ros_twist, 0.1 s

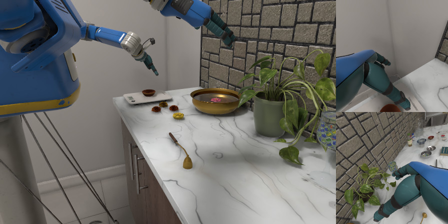R 488 -264 344, 71 44 -55, 35 -90 -27, 96, tips 15 -12 123, 21 106 124, 4 106 125. L 493 377 130, 54 -4 -84, -9 -100 -1, 72, tips 15 13 123, 16 -106 124, 6 -43 74. Camera 201 -828 373, 27 90 -35, 96 -29 -2

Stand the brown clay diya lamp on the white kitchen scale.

right_twist: {linear: {x: 0.000, y: 0.000, z: 0.000}, angular: {x: 0.00, y: 0.00, z: 0.00}}
right_gripper: {position: 0.096}
right_thumb: {thumb_x: 0.000, thumb_y: 0.000, thumb_z: 0.000}
right_index: {index_x: 0.000, index_y: 0.000, index_z: 0.000}
right_middle: {middle_x: 0.000, middle_y: 0.000, middle_z: 0.000}
left_twist: {linear: {x: -0.009, y: 0.100, z: 0.055}, angular: {x: 0.00, y: 0.00, z: 0.00}}
left_gripper: {position: 0.072}
left_thumb: {thumb_x: 0.000, thumb_y: 0.000, thumb_z: 0.000}
left_index: {index_x: 0.000, index_y: 0.000, index_z: 0.000}
left_middle: {middle_x: 0.000, middle_y: 0.000, middle_z: 0.000}
